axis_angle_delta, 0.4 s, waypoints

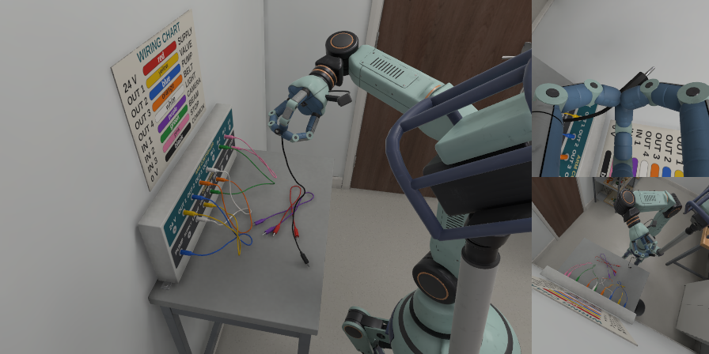R 384 111 436, 20 90 -39, 74 12 66, 2, tips 0 -8 133, 8 4 128, -6 8 134. Base. Camera 131 664 829, 35 -68 -64, -89 -45 -2

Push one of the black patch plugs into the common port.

position: 0.2 1.0 10.1; rotation: 0.84 0.42 -0.35 24.1; gripper: 0.0; thumb: 0.0 0.7 -0.5; index: -0.2 -0.1 0.0; middle: 0.9 -0.9 -0.8
base: 0.0 0.0 0.0
